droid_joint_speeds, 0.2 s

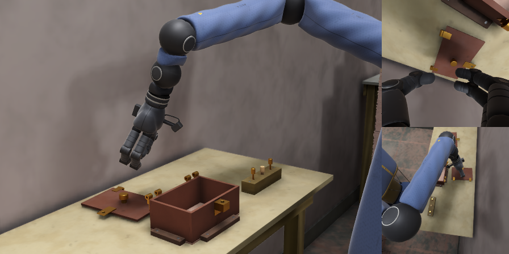R joints 111 5 -100 99 -71 -2 66, 755 229 125, 35 16 -93, -49 87 -4, 39, tips 0 -33 159, 15 29 160, -15 29 160. Torso joints 573. Base. Camera -270 984 562, 70 -66 -26, -69 -72 -2

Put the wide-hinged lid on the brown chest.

[-0.21, -0.28, -0.08, -0.36, 0.03, -0.08, 0.33, 0.75, 0.000, 0.000, 0.000, 0.000, 0.000, 0.000, 0.000, 0.000, 0.000, 0.004, 0.000, 0.000, 0.00]
